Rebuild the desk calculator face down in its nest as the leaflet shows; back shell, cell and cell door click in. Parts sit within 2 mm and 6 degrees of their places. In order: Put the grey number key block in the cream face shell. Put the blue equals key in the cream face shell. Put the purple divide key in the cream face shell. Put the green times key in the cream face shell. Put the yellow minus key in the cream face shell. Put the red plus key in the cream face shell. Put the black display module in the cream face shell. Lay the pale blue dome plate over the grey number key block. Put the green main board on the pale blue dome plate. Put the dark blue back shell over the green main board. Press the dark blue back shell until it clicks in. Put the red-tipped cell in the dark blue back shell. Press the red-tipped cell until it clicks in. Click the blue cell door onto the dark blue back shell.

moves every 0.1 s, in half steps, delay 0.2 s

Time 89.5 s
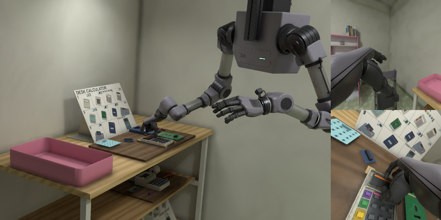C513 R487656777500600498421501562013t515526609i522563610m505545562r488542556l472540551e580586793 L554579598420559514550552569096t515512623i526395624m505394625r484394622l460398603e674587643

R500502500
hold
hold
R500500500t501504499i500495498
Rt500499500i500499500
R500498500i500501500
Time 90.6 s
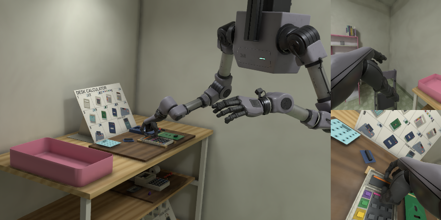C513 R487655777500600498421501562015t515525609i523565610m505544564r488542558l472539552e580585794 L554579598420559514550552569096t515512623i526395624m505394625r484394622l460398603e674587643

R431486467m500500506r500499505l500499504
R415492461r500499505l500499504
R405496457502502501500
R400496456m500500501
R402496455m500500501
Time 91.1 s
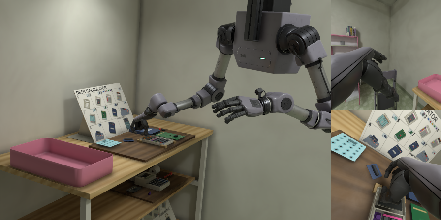C513 R469652769500600498422501562013t515527609i523566610m505544573r489540566l473538559e565590782 L554579598420559514550552569096t515512623i526395624m505394625r484394622l460398603e674587643

R403494456503502500500
R405496457
R406496456
R418496463502500501500
R431496469
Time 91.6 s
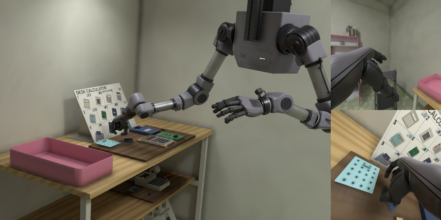C513 R444651757501600499422501563013t515527609i523566610m505544574r489540566l473538559e542589760 L554579598420559514550552569096t515512623i526395624m505394625r484394622l460398603e674587643

R452500479
R469500487
R487500494
R496502499
R500502500
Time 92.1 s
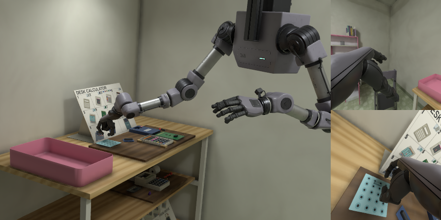C513 R432650752500600500422500563013t515527609i523566610m505544574r489540566l473538559e530583750 L554579598420559514550552569096t515512623i526395624m505394625r484394622l460398603e674587643

hold
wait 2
R498508499t500503500i499496500
R498516496t500505500i499494500
R497526495502502501500
R497532495i500497499
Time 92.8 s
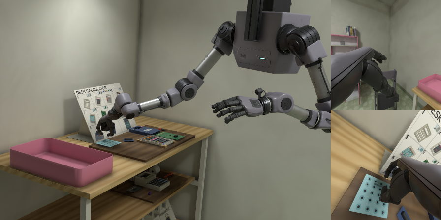C513 R431652752500600500422500563011t515528609i522564610m505544574r489540566l473538559e529582749 L554579598420559514550552569096t515512623i526395624m505394625r484394622l460398603e674587643

R498528496t500502499
R500518500t500498499
R500510500t501500499i500497499m500500499r500500499l500500499
R500506500t500500501i500500501m500499500r500499500l500499500
Rt500502500i500499500m500499500r500499500l500499500
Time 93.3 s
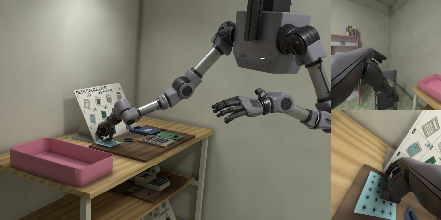C513 R431658751500600500423499564006t515531608i522560609m505544574r489540566l473538559e526580745 L554579598420559514550552569096t515512623i526395624m505394625r484394622l460398603e674587643

Ri500501500m500500501r500500501l500500501
Ri500501500
Rt500501500
Rt500501500i500498500
Rt500505500i500495500
hold
Rt500504500i500495500
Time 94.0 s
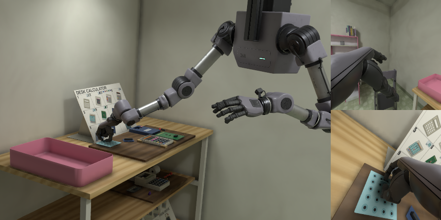C513 R431658751499600500423499564003t516533608i522558610m505543575r489540567l473537560e526580745 L554579598420559514550552569096t515512623i526395624m505394625r484394622l460398603e674587643

Rt500503500i500495500
Rt500503500i500496500
R500498500t500499500i500499500
R500492500t501505497i500495496m500500498r500500498l500500498
R502482501t502511494i499489492m500500497r500500497
